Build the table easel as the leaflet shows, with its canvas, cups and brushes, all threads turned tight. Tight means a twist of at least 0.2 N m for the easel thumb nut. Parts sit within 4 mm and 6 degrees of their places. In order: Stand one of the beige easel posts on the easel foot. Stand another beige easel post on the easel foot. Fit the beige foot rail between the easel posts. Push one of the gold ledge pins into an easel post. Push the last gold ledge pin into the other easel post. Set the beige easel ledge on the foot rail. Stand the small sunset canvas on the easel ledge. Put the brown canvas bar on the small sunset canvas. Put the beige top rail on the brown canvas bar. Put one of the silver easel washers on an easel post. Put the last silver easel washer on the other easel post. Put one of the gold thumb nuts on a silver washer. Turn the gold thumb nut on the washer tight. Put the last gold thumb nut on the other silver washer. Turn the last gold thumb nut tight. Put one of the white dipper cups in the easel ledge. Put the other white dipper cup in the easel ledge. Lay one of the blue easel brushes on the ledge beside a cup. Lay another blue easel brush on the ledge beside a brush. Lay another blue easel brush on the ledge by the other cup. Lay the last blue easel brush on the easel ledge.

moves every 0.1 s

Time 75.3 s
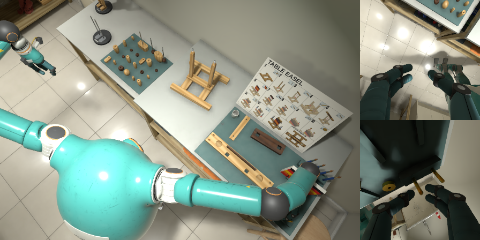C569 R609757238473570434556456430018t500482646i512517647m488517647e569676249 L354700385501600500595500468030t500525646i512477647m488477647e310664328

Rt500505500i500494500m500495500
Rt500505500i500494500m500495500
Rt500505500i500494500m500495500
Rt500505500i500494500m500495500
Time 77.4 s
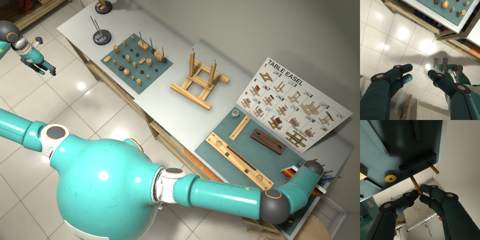C569 R607750241474574438556459428000t500490645i512508647m488506645e566670247 L354700384501600500595500468030t500525646i512477647m488477647e310664328

R481489534510500499500
R477489542511500499500
R475490545511500499500
R474490546511500499500
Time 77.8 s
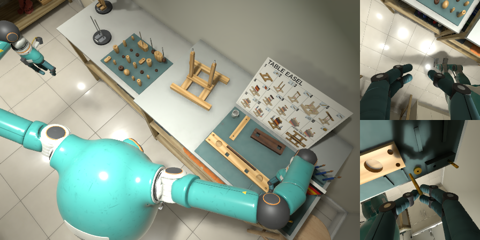C569 R598745258476583450556470423000t500490646i512508647m488506645e563664244 L354700385500600500595500468030t500525646i512477647m488477647e310664328

R473492546511501499500
R473494546511502499500
R473496546511502499500
R473497546511502498500t500505498m500499500
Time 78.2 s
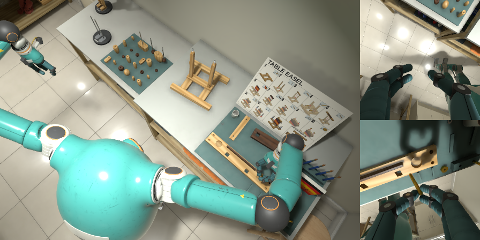C569 R587743279477590464554481418000t500490646i512508647m488506645e561662243 L354700385500600500595500468030t500525646i512477647m488477647e310664328

R472498546511503498500t500504498
R472500545512504498500e503506500
R471501545513504498500
R471502545513504497500i500494498
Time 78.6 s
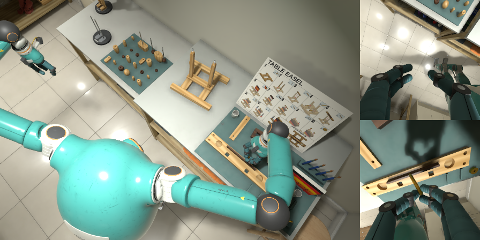C569 R575743299479596481549494413000t500491645i512508647m488505645e563664244 L354700385500600500595500468030t500525646i512477647m488477647e310664328

R471503545513505496500
R471504545513506496500t500503499i500495498m500501500
R471505544513506496500t500504499i500494498m500499500
R471506544514506496500t500503499i500495498m500501500
